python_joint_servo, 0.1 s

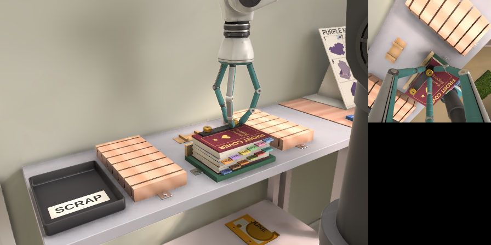R joints 64 50 -98 108 64 -69 -125, 492 -229 865, 0 0 -100, -99 -16 0, 27, tips 0 -20 200, 17 10 199, -17 10 199. Torso joints 531. Base. Camera -93 255 1144, 81 -47 -35, -51 -86 -2
arm.servo_j([1.114, 0.877, -1.715, 1.886, 1.114, -1.211, -2.187])
arm.gripper.move(0.027)
arm.move_thumb(0.000, -0.020, 0.200)
arm.move_index(0.017, 0.010, 0.199)
arm.move_middle(-0.017, 0.010, 0.199)
torso.move(0.531)
base.move(0.000, 0.000, 0.000)

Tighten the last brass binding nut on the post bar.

arm.servo_j([1.145, 0.879, -1.758, 1.888, 1.121, -1.181, -2.595])
arm.gripper.move(0.019)
arm.move_thumb(0.000, -0.014, 0.200)
arm.move_index(0.014, 0.008, 0.200)
arm.move_middle(-0.014, 0.008, 0.200)
